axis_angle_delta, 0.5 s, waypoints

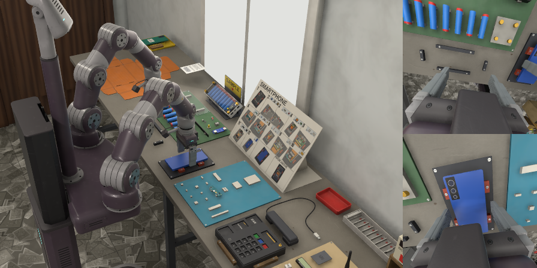R 437 98 36, 0 0 -100, 1 -100 0, 94. L 407 349 135, 0 0 -100, 0 -100 0, 94. Base. Camera -308 -1447 1354, 38 72 -58, 89 -46 0

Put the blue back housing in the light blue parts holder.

right position: 0.0 0.0 -0.9; rotation: -0.02 0.02 -1.00 0.9
left position: 0.0 0.0 0.0; rotation: 0.71 -0.71 0.03 0.1
base: 0.0 0.0 0.0
